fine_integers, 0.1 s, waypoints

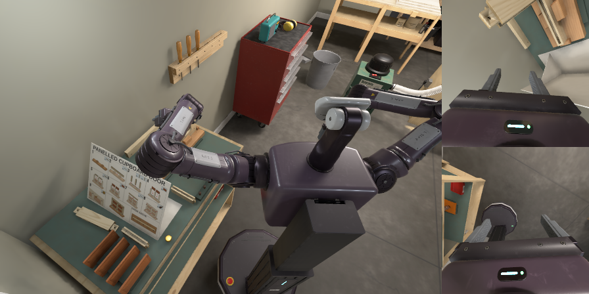R 430 -276 230, 0 0 -100, 0 -100 0, 110. L 356 576 329, 36 65 -67, -84 -9 -53, 62. Base. Camera -352 324 1050, 65 -4 -76, 0 -100 5
43034,-27593,23020,-31408,-2,38,11000,35591,57562,32857,-18577,13727,1365,6163,0,0,0

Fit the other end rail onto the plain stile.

43028,-27612,23015,-31411,-4,13,11000,29580,62549,33857,-20599,10832,-21,6163,-26,3,-6
